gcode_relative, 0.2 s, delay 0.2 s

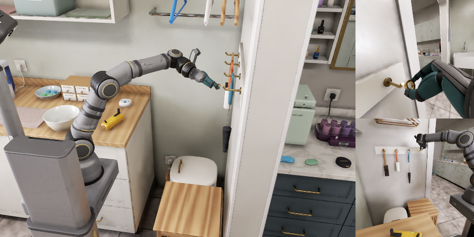R 257 -517 1315, 4 -85 -52, -97 -17 20, 10, tips 13 23 104, 13 55 105, 5 37 55. Camera -797 -532 1812, 84 13 -53, 16 -99 0

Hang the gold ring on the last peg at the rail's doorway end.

G91 G1 X0.1 Y-7.1 Z-4.0 A-1.8 B-0.4 C-0.1 S0.0
